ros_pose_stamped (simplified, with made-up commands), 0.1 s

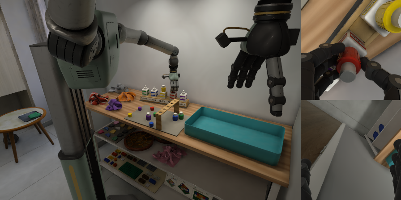R 516 -383 511, 0 0 -100, 0 100 0, 126, tips 0 -75 145, 23 74 147, 0 74 147, -23 74 147. L 454 642 135, -1 0 -100, -16 99 0, 30, tips 0 21 144, 23 -18 145, 0 -26 147, -23 -17 145. Base. Camera 289 -753 670, -2 91 -41, 100 0 -5
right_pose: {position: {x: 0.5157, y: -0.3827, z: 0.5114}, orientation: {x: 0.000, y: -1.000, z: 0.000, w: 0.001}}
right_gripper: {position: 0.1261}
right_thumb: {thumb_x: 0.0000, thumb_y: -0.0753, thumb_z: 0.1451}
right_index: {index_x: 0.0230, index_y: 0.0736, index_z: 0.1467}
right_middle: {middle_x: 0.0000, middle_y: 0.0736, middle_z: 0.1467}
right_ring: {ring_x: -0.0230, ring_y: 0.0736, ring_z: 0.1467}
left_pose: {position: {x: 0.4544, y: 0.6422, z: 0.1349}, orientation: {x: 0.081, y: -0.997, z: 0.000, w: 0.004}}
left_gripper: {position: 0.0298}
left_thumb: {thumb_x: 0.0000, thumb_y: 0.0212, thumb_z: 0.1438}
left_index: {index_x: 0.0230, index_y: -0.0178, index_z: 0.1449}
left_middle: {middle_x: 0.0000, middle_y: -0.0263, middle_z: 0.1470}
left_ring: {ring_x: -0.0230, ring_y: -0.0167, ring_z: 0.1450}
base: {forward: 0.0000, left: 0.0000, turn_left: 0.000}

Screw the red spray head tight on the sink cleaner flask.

right_pose: {position: {x: 0.5155, y: -0.3827, z: 0.5115}, orientation: {x: 0.000, y: -1.000, z: 0.000, w: 0.000}}
left_pose: {position: {x: 0.4554, y: 0.6423, z: 0.1343}, orientation: {x: -0.155, y: -0.988, z: 0.001, w: 0.000}}
left_gripper: {position: 0.0148}
left_thumb: {thumb_x: 0.0000, thumb_y: 0.0111, thumb_z: 0.1409}
left_index: {index_x: 0.0230, index_y: -0.0158, index_z: 0.1447}
left_middle: {middle_x: 0.0000, middle_y: -0.0113, middle_z: 0.1430}
left_ring: {ring_x: -0.0230, ring_y: -0.0147, ring_z: 0.1448}
